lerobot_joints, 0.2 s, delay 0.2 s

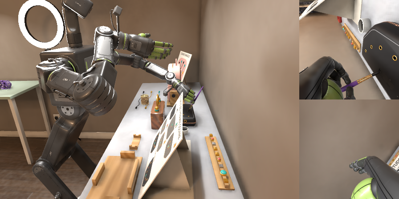R joints 86 38 -50 142 -135 88 -8, 412 -19 509, 45 89 -2, 82 -43 -38, 96, tips 15 -12 123, 21 106 124, 4 106 125, -13 107 122, -28 104 102. L joints 53 68 -75 94 131 -15 -126, 566 304 118, 82 3 -58, -6 100 -3, 0, tips 17 -35 106, 19 -54 108, 7 -45 63, -10 -43 56, -22 -42 51. Torso joints 457. Base. Camera 557 -863 577, -21 91 -35, 98 21 -5
{"right_j1.pos": 85.7, "right_j2.pos": 37.5, "right_j3.pos": -50.5, "right_j4.pos": 142.0, "right_j5.pos": -135.3, "right_j6.pos": 88.3, "right_j7.pos": -8.2, "right_grip.pos": 100, "right_thumb_x.pos": 14.9, "right_thumb_y.pos": -12.0, "right_thumb_z.pos": 123.1, "right_index_x.pos": 21.1, "right_index_y.pos": 105.6, "right_index_z.pos": 124.2, "right_middle_x.pos": 3.9, "right_middle_y.pos": 106.3, "right_middle_z.pos": 125.3, "right_ring_x.pos": -12.5, "right_ring_y.pos": 106.7, "right_ring_z.pos": 121.6, "right_little_x.pos": -28.2, "right_little_y.pos": 104.3, "right_little_z.pos": 102.2, "left_j1.pos": 53.4, "left_j2.pos": 68.5, "left_j3.pos": -75.2, "left_j4.pos": 94.2, "left_j5.pos": 130.5, "left_j6.pos": -14.5, "left_j7.pos": -126.3, "left_grip.pos": 0, "left_thumb_x.pos": 17.2, "left_thumb_y.pos": -34.9, "left_thumb_z.pos": 106.2, "left_index_x.pos": 18.7, "left_index_y.pos": -54.1, "left_index_z.pos": 107.9, "left_middle_x.pos": 6.6, "left_middle_y.pos": -45.2, "left_middle_z.pos": 62.6, "left_ring_x.pos": -10.2, "left_ring_y.pos": -42.9, "left_ring_z.pos": 56.3, "left_little_x.pos": -22.1, "left_little_y.pos": -42.2, "left_little_z.pos": 51.0, "t1.pos": 456.6, "forward.pos": 0.0, "left.pos": 0.0, "turn_left.pos": 0.0}

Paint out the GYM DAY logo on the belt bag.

{"right_j1.pos": 85.7, "right_j2.pos": 37.5, "right_j3.pos": -50.5, "right_j4.pos": 142.0, "right_j5.pos": -135.3, "right_j6.pos": 88.4, "right_j7.pos": -8.1, "right_grip.pos": 100, "right_thumb_x.pos": 14.9, "right_thumb_y.pos": -12.0, "right_thumb_z.pos": 123.1, "right_index_x.pos": 21.1, "right_index_y.pos": 105.6, "right_index_z.pos": 124.2, "right_middle_x.pos": 3.9, "right_middle_y.pos": 106.3, "right_middle_z.pos": 125.3, "right_ring_x.pos": -12.6, "right_ring_y.pos": 106.7, "right_ring_z.pos": 121.6, "right_little_x.pos": -28.2, "right_little_y.pos": 104.3, "right_little_z.pos": 102.2, "left_j1.pos": 51.0, "left_j2.pos": 69.0, "left_j3.pos": -72.3, "left_j4.pos": 93.4, "left_j5.pos": 132.2, "left_j6.pos": -16.0, "left_j7.pos": -128.7, "left_grip.pos": 0, "left_thumb_x.pos": 17.6, "left_thumb_y.pos": -39.9, "left_thumb_z.pos": 104.4, "left_index_x.pos": 19.7, "left_index_y.pos": -47.2, "left_index_z.pos": 103.1, "left_middle_x.pos": 6.6, "left_middle_y.pos": -45.2, "left_middle_z.pos": 62.5, "left_ring_x.pos": -10.7, "left_ring_y.pos": -42.4, "left_ring_z.pos": 56.8, "left_little_x.pos": -21.7, "left_little_y.pos": -42.2, "left_little_z.pos": 51.0, "t1.pos": 456.6, "forward.pos": 0.0, "left.pos": 0.0, "turn_left.pos": 0.0}
